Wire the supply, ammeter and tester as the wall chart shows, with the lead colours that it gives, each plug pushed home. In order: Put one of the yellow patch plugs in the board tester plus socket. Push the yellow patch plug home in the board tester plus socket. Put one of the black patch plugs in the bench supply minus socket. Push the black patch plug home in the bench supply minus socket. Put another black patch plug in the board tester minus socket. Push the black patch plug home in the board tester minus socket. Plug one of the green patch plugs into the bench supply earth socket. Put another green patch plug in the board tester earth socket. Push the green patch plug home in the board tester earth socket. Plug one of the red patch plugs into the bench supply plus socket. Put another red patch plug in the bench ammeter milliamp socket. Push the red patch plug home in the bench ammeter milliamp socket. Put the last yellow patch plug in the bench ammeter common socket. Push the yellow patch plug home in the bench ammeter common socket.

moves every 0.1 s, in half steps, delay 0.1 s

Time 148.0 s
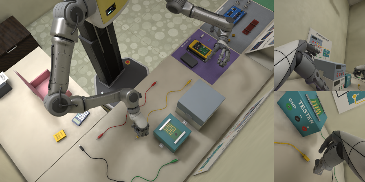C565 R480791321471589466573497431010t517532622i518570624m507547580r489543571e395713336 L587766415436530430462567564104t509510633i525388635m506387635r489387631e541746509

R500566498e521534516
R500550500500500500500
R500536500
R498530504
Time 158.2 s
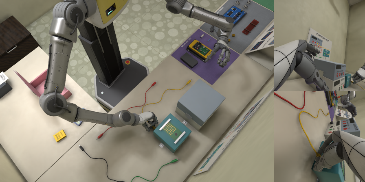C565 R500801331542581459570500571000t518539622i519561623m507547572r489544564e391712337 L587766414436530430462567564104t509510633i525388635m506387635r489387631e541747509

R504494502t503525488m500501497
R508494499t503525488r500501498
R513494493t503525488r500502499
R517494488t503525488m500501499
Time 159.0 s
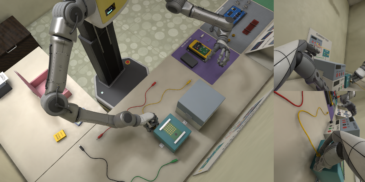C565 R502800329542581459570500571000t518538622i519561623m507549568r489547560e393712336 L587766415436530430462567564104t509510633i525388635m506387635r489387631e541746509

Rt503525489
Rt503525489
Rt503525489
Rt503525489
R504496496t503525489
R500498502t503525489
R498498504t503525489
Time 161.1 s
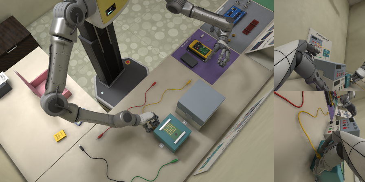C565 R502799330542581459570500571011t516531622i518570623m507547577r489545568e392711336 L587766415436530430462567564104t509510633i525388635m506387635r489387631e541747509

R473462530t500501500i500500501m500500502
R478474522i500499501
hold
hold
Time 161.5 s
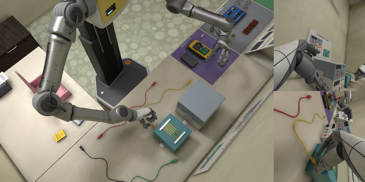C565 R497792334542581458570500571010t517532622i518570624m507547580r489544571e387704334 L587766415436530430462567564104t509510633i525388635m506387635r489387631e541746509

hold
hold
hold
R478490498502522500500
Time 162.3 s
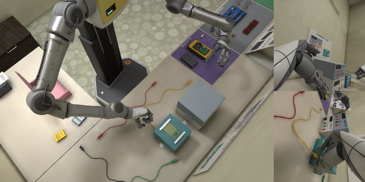C565 R490789332530582451585499552010t517532622i518570624m507547580r489544571e381701335 L587766415436530430462567564104t509510633i525388635m506387635r489387631e541747509

R447482485502554502500e475492508
R447484485502554502500e479498508
R447486485502554500500e483502508
R447488485502554500500
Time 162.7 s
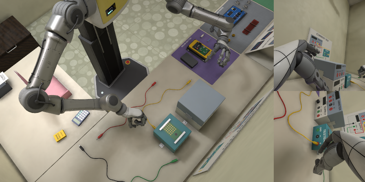C565 R479786328509583446599499516010t517532622i518570624m507547580r489544571e376698336 L587766415436530430462567564104t509510633i525388635m506387635r489387631e541746509

R447490485502554500500
R447492483502556500500
R445494483500556500500
R445496485500554500500
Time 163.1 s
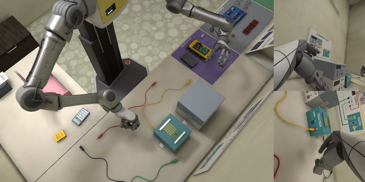C565 R467784324489585448597499477010t517532622i518570624m507547580r489544571e372699338 L587766415436530430462567564104t509510633i525388635m506387635r489387631e541746509

R445496483502554500500e497514506
R445498483502556498500e502514504
R445498483500556498500
R445498483500554500500
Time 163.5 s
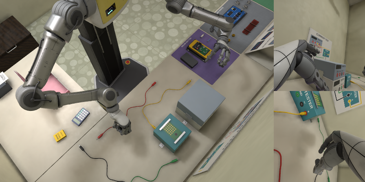C565 R455784320472586458581498442010t517532622i518570624m507547580r489544571e370701340 L587766415436530430462567564104t509510633i525388635m506387635r489387631e541747509

R445498483500554500500
R445498483500554498500
R445498483500554498500
R445498483500554498500e502510504
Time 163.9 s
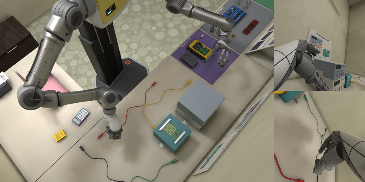C565 R443784317460587472553498415010t517532622i518570624m507547580r489544571e369704342 L587766415436530430462567564104t509510633i525388635m506387635r489387631e541747509

R443500483500556498500e502508504
R444500481500556498500e499510506
R443502483500554498500e499512506
R445504483500554498500
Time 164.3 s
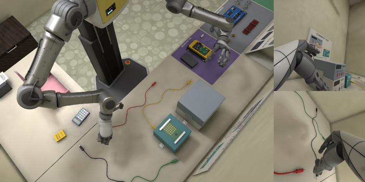C565 R431784313454588490517498401010t517532622i518570624m507547580r489544571e367705343 L587766415436530430462567564104t509510633i525388635m506387635r489387631e541746509

R446506481498554498500
R445508483498554498500
R443508483498554500500
R443512483498554500500
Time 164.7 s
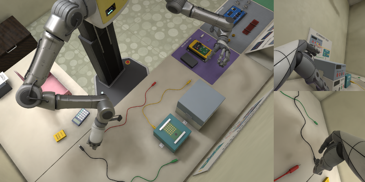C565 R420785310456590507479497402010t517532622i518570624m507547580r489544571e366707345 L587766415436530430462567564104t509510633i525388635m506387635r489387631e541746509

R445514483498554498500e501516508
R445514483498554498500e501514508
R445514485496554498500e501516508
R451514487496550498500e501516508
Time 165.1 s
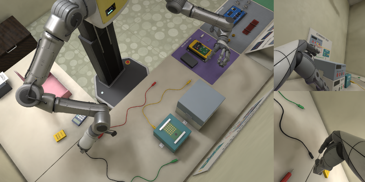C565 R409788306463590523443497418010t517532622i518570624m507547580r489544571e365710347 L587766415436530430462567564104t509510633i525388635m506387635r489387631e541746509

R455510488498544498500e504504498
R469506491498530500500e505492492
R482502496498516500500e507490491
R492498499e505492492
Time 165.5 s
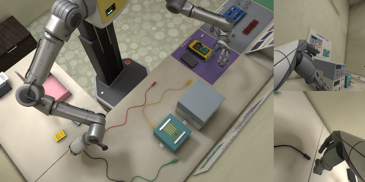C565 R400792304473591531420498440010t517532622i518570624m507547580r489544571e364710348 L587766414436530430462567564104t509510633i525388635m506387635r489387631e541746509

R498496502500502500500
hold
hold
hold
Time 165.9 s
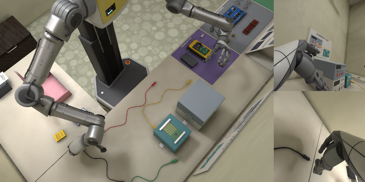C565 R399791304474591532419497442010t517532622i518570624m507547580r489544571e364709347 L587766415436530430462567564104t509510633i525388635m506387635r489387631e541746509

R498532500500484500500
R498562498500470500500
R498566500500472500500
R500550502498484500500
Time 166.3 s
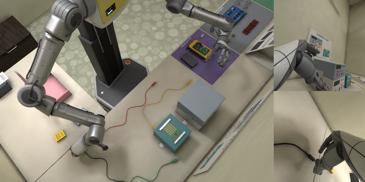C565 R399800303470591529427497432010t517532622i518570624m507547580r489544571e365712348 L587766415436530430462567564104t509510633i525388635m506387635r489387631e541746509

R500538504
R500530502498498498500
R500516502
Ri500501500
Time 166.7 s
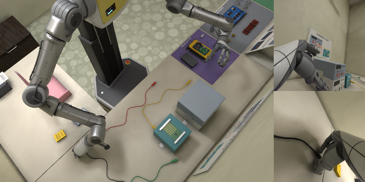C565 R399807303469591527430497429010t517532622i518569623m507547580r489544571e367716350 L587766415436530430462567564104t509510633i525388635m506387635r489387631e541746509

R498506504t500503500i500497500
Rt501504500i501495500
hold
R500506504t501504501
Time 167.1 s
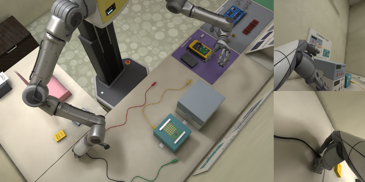C565 R399807303469591526430497429006t517535622i518568623m507547580r489544571e367716350 L587766415436530430462567564104t509510633i525388635m506387635r489387631e541746509

Rt500504501i500496501
Ri500496501
Rt500504500i500496500
Rt501505500i501495500
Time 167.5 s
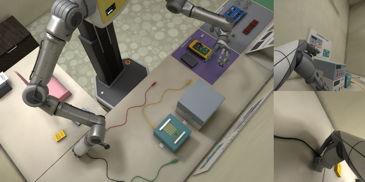C565 R399807303469592526430497429002t518538622i518565624m507547580r489544571e367716350 L587766415436530430462567563104t509510633i525388635m506387635r489387631e541746509

Rt500501500i500499500
Rt501508497i502491496m500500498r500500499
Rt502517492i504482490m500500496r500500497
Rt503524489i505477486
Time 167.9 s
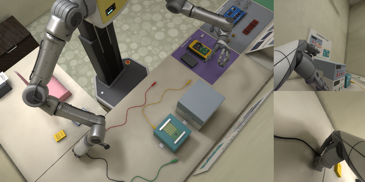C565 R399807303469592526430497429000t518540622i520563623m507547579r489544571e367716350 L587766415436530430462567564104t509510633i525388635m506387635r489387631e541746509

Rt502523489i501479488m500500497r500500497
Rt503523490i499480489m500500497r500500497
Rt503523490m500500497r500500497
Rt503523490m500500497r500500497
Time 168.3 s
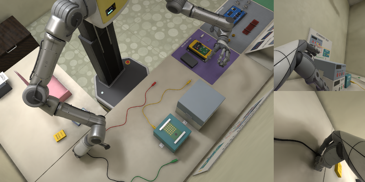C565 R399807302470592526430497429000t518540621i520562622m507547575r489544567e367717350 L587766415436530430462567564104t509510633i525388635m506387635r489387631e541746509

Rt503523489m500500497r500501497
Rt503523489m500500497r500501497
Rt503523490m500500497r500501497
Rt503523490m500501497
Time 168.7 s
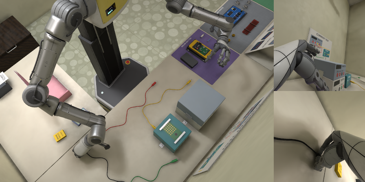C565 R399807303470592526430497429000t518540621i519562622m507547571r489545563e367717350 L587766415436530430462567564104t509510633i525388635m506387635r489387631e541746509

Rt503523490r500501498
R498500504t503523490
R501480506500498500500t503523490r500501499
R513460511500490500500t503523489
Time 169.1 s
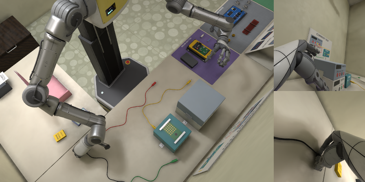C565 R400807303470592527430498429000t518541622i519563623m507548568r489546560e367716350 L587766415436530430462567564104t509510633i525388635m506387635r489387631e541746509

R543454530500472500500t503520491i504481490m500501499e495476489
R572462549500456500500t503521490i504480489e505486488
R585470558500448500500t503523489i505479488e511496491
R587476558502446500500t503523489e517504492
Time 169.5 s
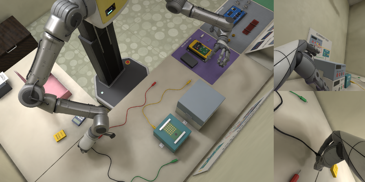C565 R409799309465592518448497415000t518541622i519563623m507549567r489546560e365712348 L587766415436530430462567564104t509510633i525388635m506387635r489387631e541746509

R585478558502444500500t503523489e521506492
R585480558502444500500t503523489e523510492
R587484560502444500500t503523489e527514492
R587486560502444498500t503523489e531516493
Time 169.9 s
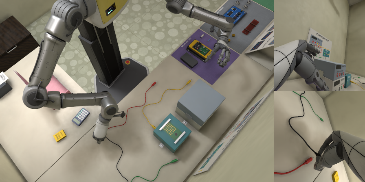C565 R427795320459591504485497401000t518541622i519563623m507549567r489546560e369713347 L587766414436530430462567564104t509510633i525388635m506387635r489387631e541746509

R587490560502444498500t503523489e535518493
R587496560502444500500t503523488e539522494
R589498561500444500500t503523488e543524494
R589500561500444498500t503523488e543522494
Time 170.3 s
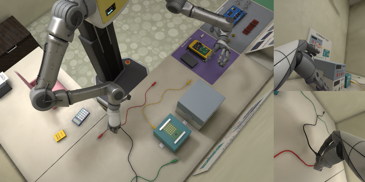C565 R445793331461591488525498403000t518541622i519563623m507549567r489546560e375717345 L587766415436530430462567564104t509510633i525388635m506387635r489387631e541746509

R587500560502444498500t503523488e545520494
R587500560502444500500t503523488e547516492
R587500560502444500500t503523488e549514493
R587502560502444498500t503523488e549512493
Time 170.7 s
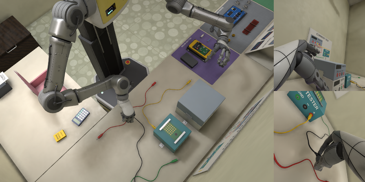C565 R464793343468591474560499420000t518541622i519563623m507549567r489546560e384721344 L587766415436530430462567564104t509510633i525388635m506387635r489387631e541746509

R585502560502444498500t503523488e549510493
R585500558502444498500t503523488e551506491
R587500558502444498500t503523488e553504491
R587500558500444500500t503523488e557500489
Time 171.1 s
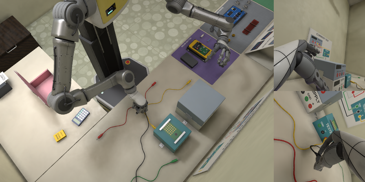C565 R482794354480591464587499450000t518540622i519563623m507549567r489546560e394723343 L587766415436530430462567564104t509510633i525388635m506387635r489387631e541746509

R587500558500444500500t503523488e559498489
R587500558502444498500t503523488e561494490
R585500558502444498500t503523488e563492488
R585498558502442500500t503523488
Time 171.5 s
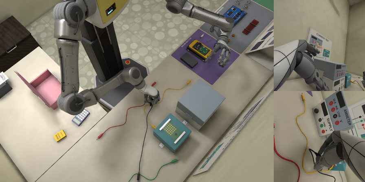C565 R500794366495591459599500487000t518540622i519563623m507549567r489546560e407724341 L587766415436530430462567564104t509510633i525388635m506387635r489387631e541746509

R585498556502442500500t503523488
R587498556502444500500t503523488
R585502554502444500500t503523488e581476494
R586504548502444498500t503523488i504479488e585468494
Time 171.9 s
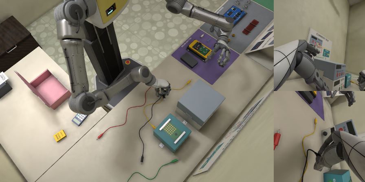C565 R519794377511591460596501527000t518540622i519563623m507549567r489546560e421721339 L587766415436530430462567564104t509510633i525388635m506387635r489387631e541747509

R581508532502444498500t503523488e581462494
R575514513502448500500t503523488
R559518491502456500500t503523488
R540518478502466500500t503523488i503479488
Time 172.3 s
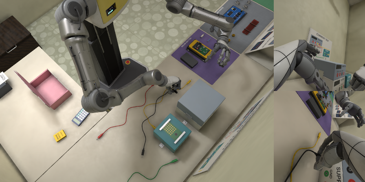C565 R536797383525591467579501561000t518541622i520563623m507549567r489546560e438715338 L587766415436530430462567564104t509510633i525388635m506387635r489387631e541746509

R522512478502478500500t503523488
R511506485502488500500t503523488
Rt503523488
Rt503518492i503484492r500501500
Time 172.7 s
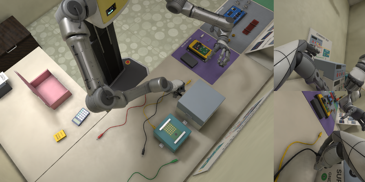C565 R540800379529591471570501571000t518540622i519563623m507549567r489546560e444710337 L587766415436530430462567564104t509510633i525388635m506387635r489387631e541746509

Rt502513494i502490495m500500499r500501499
Rt502510496i501492497
hold
Rm500500501
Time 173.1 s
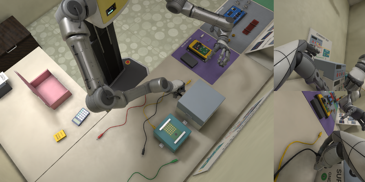C565 R541800379529591471570500571000t518540622i519563623m507549566r489547559e444710337 L587766415436530430462567564104t509510633i525388635m506387635r489387631e541746509

R500500498500502498500
R503502492500506498500
R505504486500508498500
R507502487
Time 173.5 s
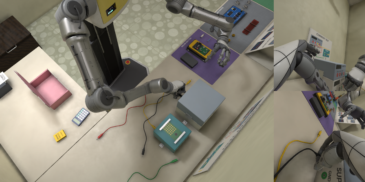C565 R541800378529591471572500569000t518540622i519563624m507549567r489547559e443711338 L587766415436530430462567564104t509510633i525388635m506387635r489387631e541746509

R507502489500502500500
R507498491
R507498493
R507498493
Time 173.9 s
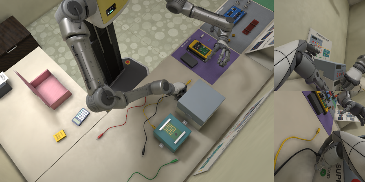C565 R543801376528591471573500568000t518540622i519563624m507549567r489547559e444711338 L587766415436530430462567564104t509510633i525388635m506387635r489387631e541746509

R507498491t502512495i502490495r500499501
Rt502514494i502487494
Rt503517492i503485492
Rt503519491i503483491
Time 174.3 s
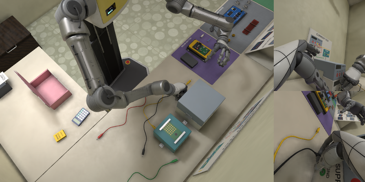C565 R544801375528591471573499568000t518540622i519563623m507549567r489546560e444711338 L587766415436530430462567563104t509510633i525388635m506387635r489387631e541746509

Rt503521490i504481490
Rt503524488i501479488
Rt504524488i500480488
Rt504524488
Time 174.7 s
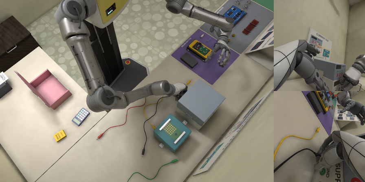C565 R544801375528591471573499568000t518540622i520562623m507549567r489546560e444711338 L587766415436530430462567564104t509510633i525388635m506387635r489387631e541746509

Rt504524488
R505496494
R507496493
R509496491
hold
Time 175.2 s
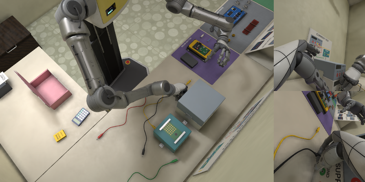C565 R544801375528592471573500568000t518540622i520562623m507549567r489546560e445711338 L587766415436530430462567563104t509510633i525388635m506387635r489387631e541746509

hold
R500496498
R491498505
R485498513
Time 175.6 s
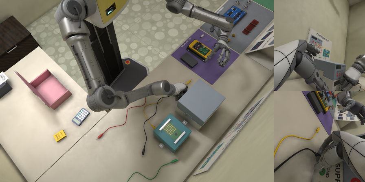C565 R544801375528591471573500568000t518540622i520562623m507549567r489546560e445711338 L587766415436530430462567564104t509510633i525388635m506387635r489387631e541746509

R480500518t504522489i503482490
R485498513t504516493i502487494m500500499r500501499
R493498507t503511495i501493497
Rt503511495
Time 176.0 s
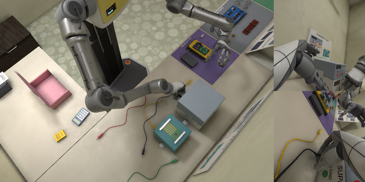C565 R541801377528591470573500568000t518540622i519562623m507549567r489547560e442712338 L587766415436530430462567564104t509510633i525388635m506387635r489387631e541746509

Rt503511495
Rt503511495m500500501r500500501
hold
hold
R500496498504500504500
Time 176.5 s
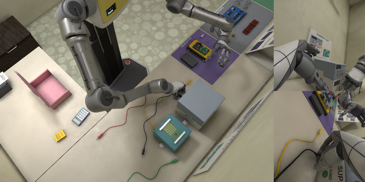C565 R541801378528591470573500568000t518540622i519563623m507549567r489547560e442712338 L587766415436530430462567564104t509510633i525388635m506387635r489387631e541746509

R504496496507500507500
R507496495t503512495i501490496
R507496493502500502500t503511495i501491496
R505498492t503511495
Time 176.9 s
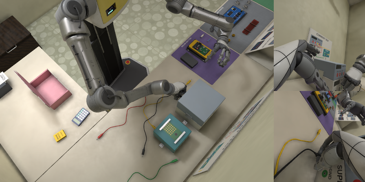C565 R542801377525593473573500568000t518540622i519563623m507549567r489547560e445709338 L587767415436530430462567564104t509510633i525388635m506387635r489387631e541746509

R505498494t503511495
R505498494
R507498495
R505498494t503512495
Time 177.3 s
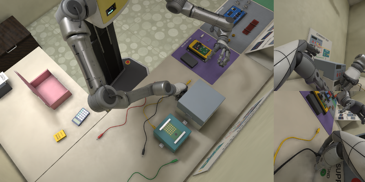C565 R543801376525593474573500568000t518540622i519563623m507549567r489547560e447708338 L587766415436530430462567564104t509510633i525388635m506387635r489387631e541746509

Rt503515494i502488495
Rt504517492i503486493
Rt504519491i503484492
Rt504523488i504481489
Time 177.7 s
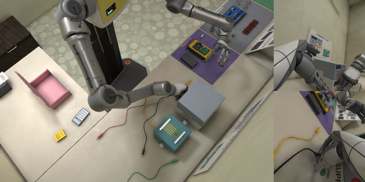C565 R544801375525593474573500568000t518540622i519563623m507549567r489547560e447708338 L587766415436530430462567563104t509510633i525388635m506387635r489387631e541746509

R498496504t505524488i504480489
R491496507t504524488
R485498513t504524488
R483498514t504519491i503484492
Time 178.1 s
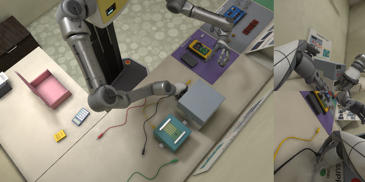C565 R543801376525593474573500568000t518541622i519563623m507549567r489547560e446708338 L587766415436530430462567564104t509510633i525388635m506387635r489387631e541746509

R487498511t503513494i502489495m500500499r500500499
Rt503511495i501492497
R498500502t503511495
Rt503511495
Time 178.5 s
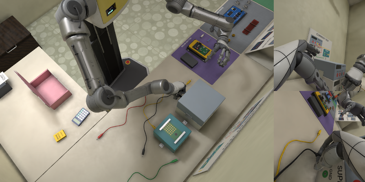C565 R541801378525593473573500568000t518540622i519563623m507549567r489547559e445709337 L587766415436530430462567564104t509510633i525388635m506387635r489387631e541746509

hold
hold
R473496528507500507500
R449494551513500511500
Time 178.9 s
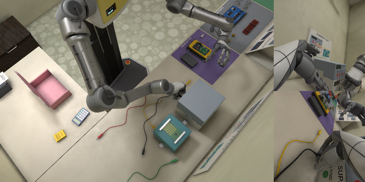C565 R541801378525593474573500568000t518540622i519563623m507549567r489547559e445709338 L587766415436530430462567564104t509510633i525388635m506387635r489387631e541746509

R440498561513500513500
R449508551513500511500t503513494i502489495m500500501r500499501
R469522531t503516493i502487494
R487532513504500504500t503513494i502489495
